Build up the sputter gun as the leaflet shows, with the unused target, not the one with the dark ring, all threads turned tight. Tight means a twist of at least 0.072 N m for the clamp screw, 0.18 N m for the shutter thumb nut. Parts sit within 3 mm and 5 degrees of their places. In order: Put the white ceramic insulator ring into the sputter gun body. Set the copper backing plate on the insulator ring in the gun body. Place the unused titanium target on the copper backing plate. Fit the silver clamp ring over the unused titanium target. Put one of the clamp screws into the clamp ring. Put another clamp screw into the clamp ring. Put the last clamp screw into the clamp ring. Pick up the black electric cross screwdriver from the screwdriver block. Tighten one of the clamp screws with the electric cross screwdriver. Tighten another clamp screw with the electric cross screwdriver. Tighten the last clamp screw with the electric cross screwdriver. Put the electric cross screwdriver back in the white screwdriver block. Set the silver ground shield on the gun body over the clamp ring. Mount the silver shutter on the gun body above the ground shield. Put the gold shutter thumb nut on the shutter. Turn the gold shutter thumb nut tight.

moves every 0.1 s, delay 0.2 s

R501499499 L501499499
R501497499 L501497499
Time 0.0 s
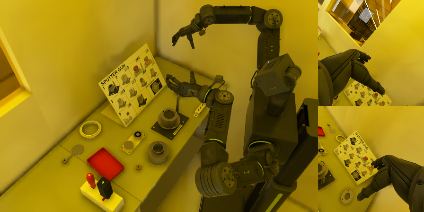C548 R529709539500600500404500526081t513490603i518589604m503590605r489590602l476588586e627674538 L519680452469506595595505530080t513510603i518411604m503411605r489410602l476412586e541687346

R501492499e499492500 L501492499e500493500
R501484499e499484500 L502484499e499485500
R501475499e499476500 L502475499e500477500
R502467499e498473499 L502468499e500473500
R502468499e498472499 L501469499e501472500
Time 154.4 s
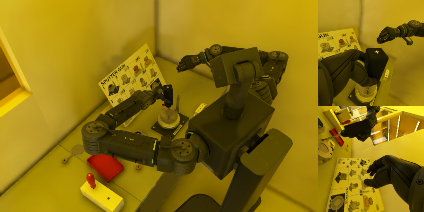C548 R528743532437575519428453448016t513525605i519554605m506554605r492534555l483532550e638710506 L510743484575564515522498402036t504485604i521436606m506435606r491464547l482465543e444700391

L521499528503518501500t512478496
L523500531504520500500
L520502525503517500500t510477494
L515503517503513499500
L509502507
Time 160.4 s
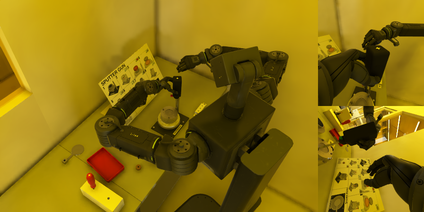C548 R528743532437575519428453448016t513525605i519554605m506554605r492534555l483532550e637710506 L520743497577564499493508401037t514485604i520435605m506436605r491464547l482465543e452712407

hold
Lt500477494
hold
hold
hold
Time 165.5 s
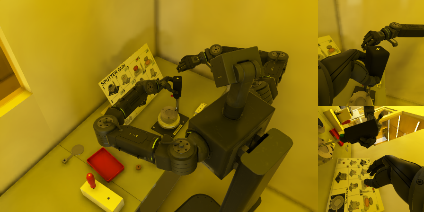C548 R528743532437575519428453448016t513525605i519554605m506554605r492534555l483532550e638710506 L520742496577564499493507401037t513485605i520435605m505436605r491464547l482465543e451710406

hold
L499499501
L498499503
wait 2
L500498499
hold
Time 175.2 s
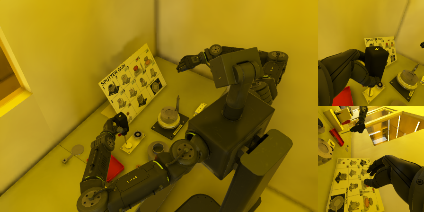C548 R528743532437575519428453448016t513525605i519554605m506554605r492534555l483532550e637710506 L457746442557564552561510421037t512486604i520435605m506437605r491464547l482465543e454700329

L484503429500491500500
L486503428500491500500
L487503427500492500500
L489503427500492500500
L490503428500492500500
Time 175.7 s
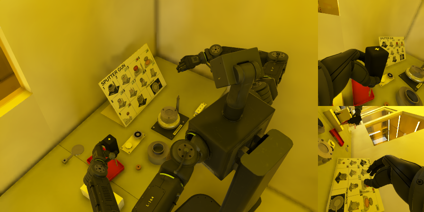C548 R528743532437575519428453448016t513525605i519554605m506554605r492534555l483532550e637710506 L448748410548564560572510431037t513486604i520435605m506437605r491464547l482465543e478707306

L491503430500492500500
L493505436500492500500
L495509452
L498512470499497500500
L499509486
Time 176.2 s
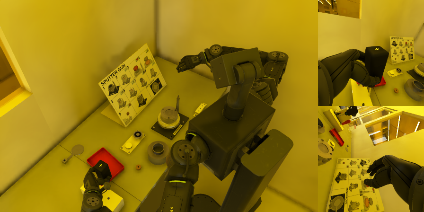C548 R528743532437575519428453448016t513525605i519554605m506554605r492534555l483532550e637710506 L443750381540564566580511441037t513486604i520435605m506437605r491464547l482465543e503714298

L500505494
hold
L501499499
hold
hold
hold
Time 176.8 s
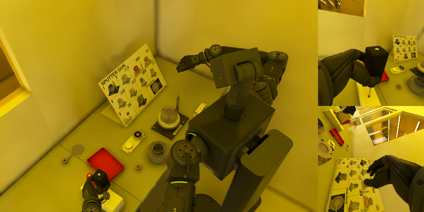C548 R528743532437575519428453448016t513525605i519554605m506554605r492534555l483532550e637710506 L443754376539565566581510442037t513486604i520435605m506437605r491464547l482465543e507715297

hold
hold
L502499500
L502499501
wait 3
L499501501
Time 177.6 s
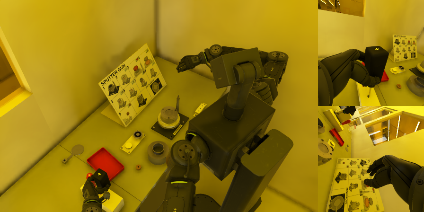C548 R528743532437575519428453448016t513525605i519554605m506554605r492534555l483532550e637710506 L443754376539565565581510442037t513486604i520435605m506437605r491464547l482465543e507715297

L498505502
L498508502
L499509501
L500509500
L501508499
L502505499
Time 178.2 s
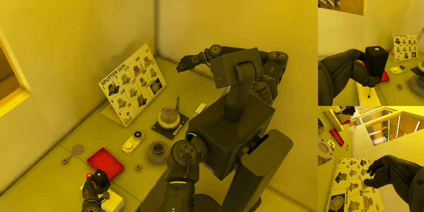C548 R528743532437575519428453448016t513525605i519554605m506554605r492534555l483532550e637710506 L442756377539565565581510442037t513486604i520435605m506437605r491464547l482465543e505716298

hold
L501500500
hold
hold
hold
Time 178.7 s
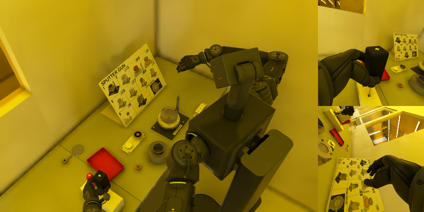C548 R528743532437575519428453448016t513525605i519554605m506554605r492534555l483532550e637710506 L442759377539565565581510442037t513486604i520435605m506437605r491464547l482465543e505717298

hold
L502507499
L503516499
L504524499
L504526499
L504523499
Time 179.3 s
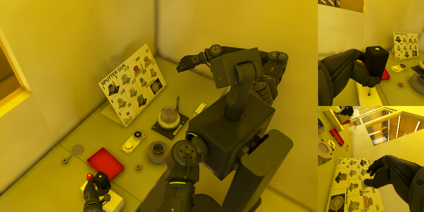C548 R528743532437575519428453448016t513525605i519554605m506554605r492534555l483532550e637710506 L443762378539565565581510442037t513486604i520435605m506437605r491464547l482465543e505718298

L503518499
L502513499
L502510499
Lt506476494m498508498
L501502499
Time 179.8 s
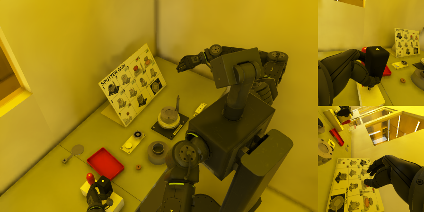C548 R528743532437575519428453448016t513525605i519554605m506554605r492534555l483532550e637710506 L443771377539565566581510442037t512486604i520435605m506437605r491464547l482465543e505723299

hold
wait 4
L501500499t503487498i500507499m500504499
Lt500501500i500501500m500501500
Li500499500m500499500
Lt500501500i500498500m500498500
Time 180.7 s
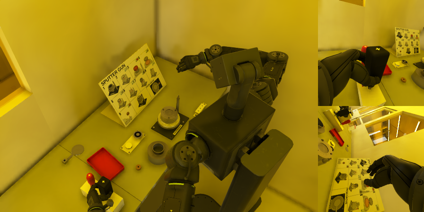C548 R528743532437575519428453448016t513525605i519554605m506554605r492534555l483532550e637710506 L443772377539565566581510442038t513486604i520435605m505436605r491464547l482465543e505724300

Lt500501500i500498500m500497500
L501499500t500502500i500497500m500497500
Lt500508500i500492500m500492500r500501503l500500502
Lt500512500i500487500m500488500l500501503
Lt500512500i500488500m500488500r500502506l500501505
Li500494500r500500504
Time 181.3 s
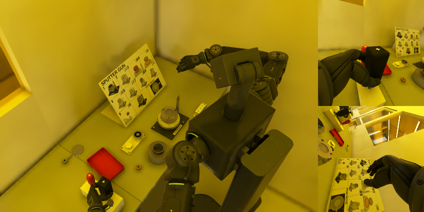C548 R528743532437575519428453448016t513525605i519554605m506554605r492534555l483532550e637710506 L443772378539565565581510442051t512492605i520428605m505430605r492465548l482465544e505724300

Lr500500502
Lr500500502l500500501
Ll500500501
hold
Lr500500502
Ll501500501
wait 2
R496503487497500497500t499495500i500505501m500505500 L496491490l500501501
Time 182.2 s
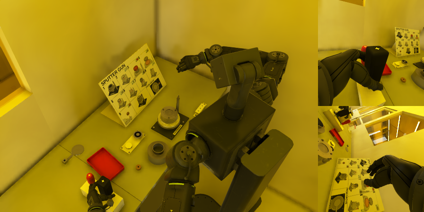C548 R528743532437575519428453448016t513525605i519554605m506554605r492534555l483532550e637710506 L443772378539565565581510442070t512503605i520419605m505420605r492466555l482466549e505724300

R490508474493500493500t499489500i500510501m500511500 L490481481
R483513458488500488500t500484500i500515500m500516500 L485469474497499501500
R478516448485500485500t500482500i500517500m500518500 L483460474494498502500
R475518442483500484500t500482499i500518499m500518499 L485452481488497503500
R474519440483500483500t500483499i500517499m500517499e470497515 L488448490483496505500
R475520440482500483500 L488449503480494505500e492449494
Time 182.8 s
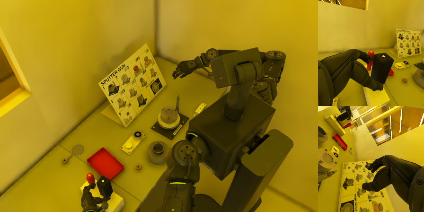C548 R524747521446583511423456453046t513510605i520569606m506569606r492534555l483532550e634710508 L439764371538567564581509442070t512503605i520419605m505420605r492466556l482467550e505719298

R475520440482500482500i500505500m500505500 L484455514480491506500t500498500i500502500m500502500e483449499
R475521440482500482500t500498500 L475469528483487505500t500492500i500508500m500508500
R474521440482500482500 L467483539487483504500t500489500i500511500m500512500
R474521439482500483500 L461496548491481503500t500489500i500511500m500512500
R474521439482500483500 L460504553494480503500t500489500i500510500m500507500e439483528
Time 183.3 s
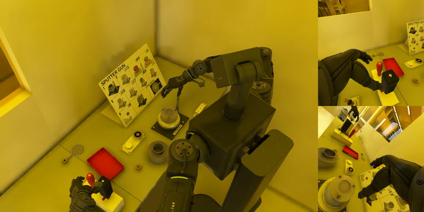C548 R513756495468594488413466463080t512493604i520586605m506585605r492534555l483532550e619710514 L432745371527584547586500450065t512500605i520422606m505422605r492466556l482467550e500698297

R474521439482500483500 L460510555495480503500t500497500i500505500m500505500e439502531
R475521440482500483500 L460513554496478503500t500497500i500504500m500503500
R476522440482500482500e442516494 L461517551497477503500t500501500i500501500m500501500
R477524443482501483500e445520489 L462521548497475503500t500494499i500504499m500503499r500500499l500500499
R482532455482501483500e454527485 L464525545498475503500t500498500i500501500m500501500r500501500
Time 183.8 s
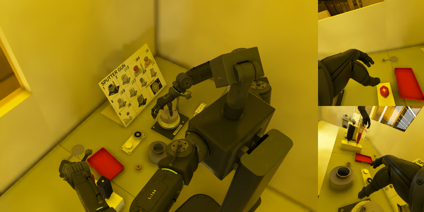C548 R503766469492593463407480470080t512493604i520585605m506585605r492534555l483532550e596714516 L415747392513590542597498475040t512488605i520435606m505435605r492466556l482467550e476691308

R488539469483501485500e468535482 L466529543498475502500t500495499i500503499m500503499
R494540484486500488500 L469532540498475502500t500500501i500499500m500499500l501500500
R498534494490500491500 L472535537499475501500t500501500
R501522499494500495500 L473537535499475501500t500501500
L473538534499475501500
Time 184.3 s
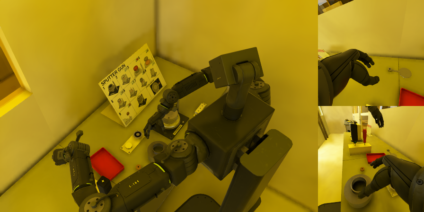C548 R496779451513580442404497473080t512493604i520585605m506585605r492534555l483532550e579726511 L398758410497591541600499509033t513484604i520438605m505438605r492467556l482467550e455701327

L474539533499475501500
L475539532499475501500
L479540527499475501500
L483541522499476501500
L490542515499476501500e502526557
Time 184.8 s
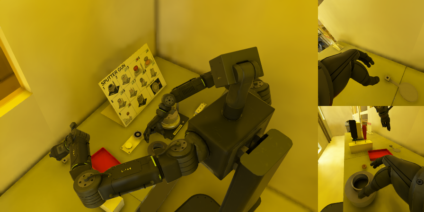C548 R496785450517576438404500473080t512493604i520585605m506585605r492534555l483532550e578731508 L386774425484591537590499543036t512485604i520437605m505436605r492467556l482467550e445712352

L495541510499478501500e505524552
L498534505499481501500
L500525503499486501500
L500514501
hold
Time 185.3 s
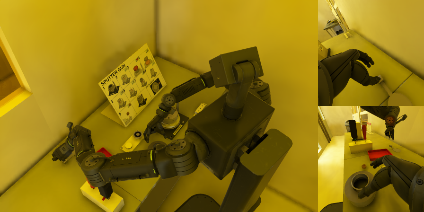C548 R496785451517576438404500473080t512493604i520585605m506585605r492534555l483532550e578731508 L381791432473591530572499570036t512485604i520437605m505436605r492467556l482467550e445722374

hold
hold
R501500499
hold
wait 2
R502499500
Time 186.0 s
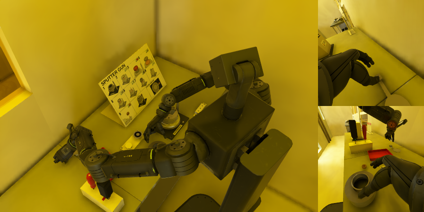C548 R495785450517576438404499473080t512493604i520585605m506585605r492534555l483532550e578731508 L380795432470591527567500574036t512485604i520437605m505436605r492467556l482467550e447725379

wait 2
R504508494
R506517488
R507522483
R507521484
R506518486
R505514488
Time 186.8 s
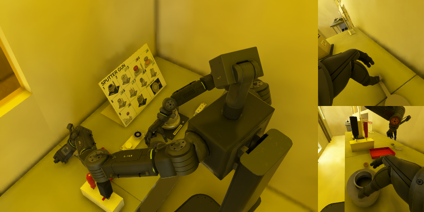C548 R497790447517576438404499473080t512493604i520585605m506585605r492534555l483532550e578733507 L380795432470591527567500574036t512485604i520437605m505436605r492467556l482467550e447725379

R503509492
hold
hold
Rt500503500i500497500m499497500
Rt500505500i500495500m499494500
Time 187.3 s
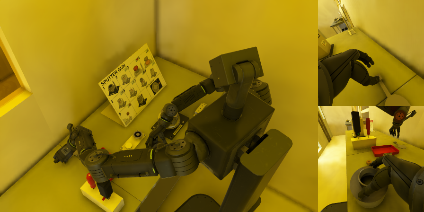C548 R498795443517576438404499473080t512493604i520585605m506585605r492534555l483532550e577737505 L380795432470591527567500574036t512485604i520437605m505436605r492467556l482467550e447725379

Rt500505500
Rt500504500i500496500m500494501
Rt500505500i500495500m500494501
hold
Rt500504500i500496500m499495500
Rt500504500i500496500m499495500
